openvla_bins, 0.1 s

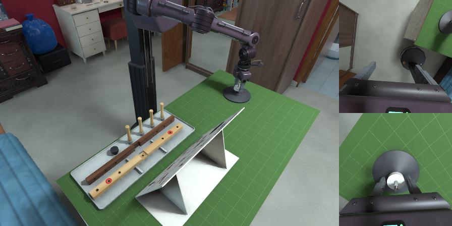R 396 -147 1227, 0 74 67, 15 66 -74, 56. L 397 -676 1357, 0 75 67, -49 58 -65, 110. Base. Camera 761, 0 -75 -67

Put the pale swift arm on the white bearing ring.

128 126 126 128 128 128 131 128 128 128 128 128 128 255 128 128 128
